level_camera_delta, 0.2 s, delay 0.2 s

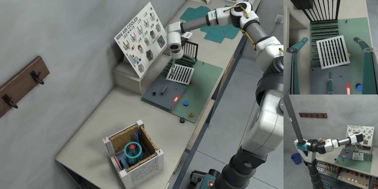R 177 1088 1130, 20 92 34, 45 22 -86, 175, tips 0 -97 200, 84 48 200, -84 48 200. Base. Camera 1217, -5 78 63, 100 7 0

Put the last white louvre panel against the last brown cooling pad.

R503531500467446503500t500500500i500500500m500500500
